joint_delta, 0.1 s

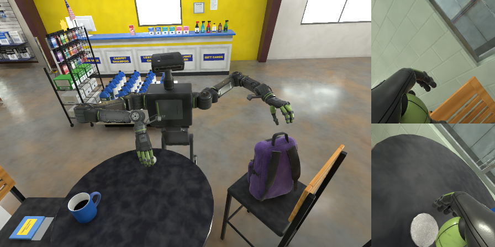R joints 105 44 -92 132 -112 75 -108, 400 -83 32, 1 0 -100, 94 35 1, 89, tips 15 -5 125, 21 99 125, 4 99 126, -12 100 122, -27 97 106. L joints 78 136 -68 120 80 -21 25, 306 603 182, 61 24 -76, -70 -28 -65, 66, tips 15 -7 125, 24 -88 126, 6 -89 126, -10 -40 66, -21 -39 60. Torso joints 461. Camera 1097 154 744, -81 -4 -58, -3 100 -4

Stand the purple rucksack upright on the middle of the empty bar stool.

R499499499500497500502500t500500500i500500500r500501500l500500500 L563531416529439549507482t500491500i500510500m500509500r500500499l500500500 T501
